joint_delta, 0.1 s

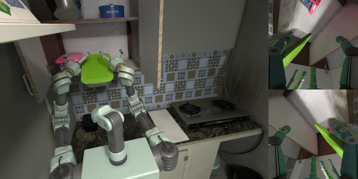R joints 93 -8 -14 106 43 -117 -64, 564 -46 1669, 95 23 20, -11 87 -47, 135, tips 0 -76 147, 66 38 147, -65 38 147. L joints 93 14 -14 108 63 -108 -62, 571 153 1669, 93 -30 20, 18 87 47, 136, tips 0 76 147, 66 -38 146, -66 -38 147. Torso joints 489. Base. Camera -356 5 1864, 88 -19 -43, -23 -97 -4

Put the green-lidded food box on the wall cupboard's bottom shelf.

R564507520294519562490499t500500500i493509500m500500500 L566472479289511533458499t500499500i493491500m500500500 B500500500
